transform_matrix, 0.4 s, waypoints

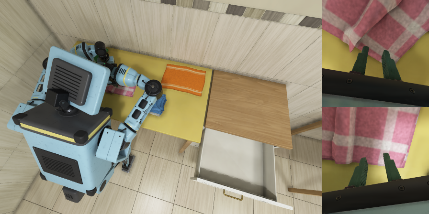R 482 -51 900, 17 0 -98, 41 -91 7, 33. L 590 74 897, -5 0 -100, -41 91 2, 28. Base. Camera -12 -512 1787, 41 12 -90, 27 -96 -1
right matrix: 0.897 0.406 0.175 0.482 0.412 -0.911 0.002 -0.051 0.160 0.070 -0.985 0.900; gripper: 0.033
left matrix: -0.909 -0.415 -0.048 0.590 -0.415 0.910 -0.003 0.074 0.045 0.017 -0.999 0.897; gripper: 0.028
base: 0.000 0.000 0.000

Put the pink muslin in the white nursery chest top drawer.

right matrix: 0.726 0.685 0.063 0.515 0.687 -0.727 0.000 -0.093 0.046 0.044 -0.998 0.894; gripper: 0.020
left matrix: -0.726 -0.687 -0.027 0.558 -0.687 0.726 -0.002 0.113 0.021 0.018 -1.000 0.890; gripper: 0.018
